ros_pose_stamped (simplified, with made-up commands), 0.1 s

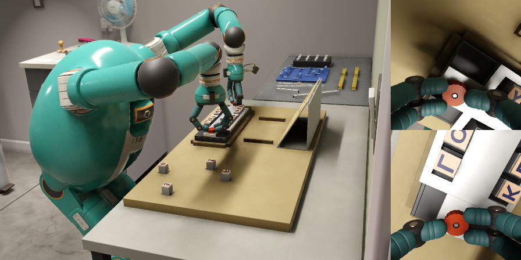R 396 -39 64, -1 2 -100, 89 45 0, 15, tips 0 -17 129, 12 15 131, -12 15 131. L 399 228 64, 1 0 -100, 48 -88 1, 15, tips 0 17 130, 12 -16 131, -12 -16 131. Base. Camera 805 -1202 539, -34 87 -36, 94 35 -6
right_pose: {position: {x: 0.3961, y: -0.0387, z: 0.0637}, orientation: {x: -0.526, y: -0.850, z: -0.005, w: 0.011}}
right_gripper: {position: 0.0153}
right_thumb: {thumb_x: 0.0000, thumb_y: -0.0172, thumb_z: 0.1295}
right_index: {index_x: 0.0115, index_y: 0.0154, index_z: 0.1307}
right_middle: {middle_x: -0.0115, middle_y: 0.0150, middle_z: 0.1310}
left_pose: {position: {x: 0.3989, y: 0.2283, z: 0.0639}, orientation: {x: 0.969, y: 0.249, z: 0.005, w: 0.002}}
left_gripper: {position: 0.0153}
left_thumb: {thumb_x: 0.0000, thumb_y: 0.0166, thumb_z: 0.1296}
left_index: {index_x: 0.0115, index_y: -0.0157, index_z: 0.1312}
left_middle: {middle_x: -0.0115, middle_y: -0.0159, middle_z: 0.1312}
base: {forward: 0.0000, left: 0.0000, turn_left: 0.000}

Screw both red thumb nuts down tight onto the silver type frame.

right_pose: {position: {x: 0.3949, y: -0.0395, z: 0.0627}, orientation: {x: -0.724, y: -0.690, z: 0.000, w: 0.012}}
right_gripper: {position: 0.0005}
right_thumb: {thumb_x: 0.0000, thumb_y: -0.0005, thumb_z: 0.1192}
right_index: {index_x: 0.0115, index_y: 0.0017, index_z: 0.1227}
right_middle: {middle_x: -0.0115, middle_y: 0.0007, middle_z: 0.1223}
left_pose: {position: {x: 0.4001, y: 0.2286, z: 0.0619}, orientation: {x: 1.000, y: 0.020, z: 0.006, w: 0.000}}
left_gripper: {position: 0.0006}
left_thumb: {thumb_x: 0.0000, thumb_y: -0.0001, thumb_z: 0.1185}
left_index: {index_x: 0.0115, index_y: 0.0004, index_z: 0.1227}
left_middle: {middle_x: -0.0115, middle_y: 0.0002, middle_z: 0.1220}
base: {forward: 0.0000, left: 0.0001, turn_left: 0.000}
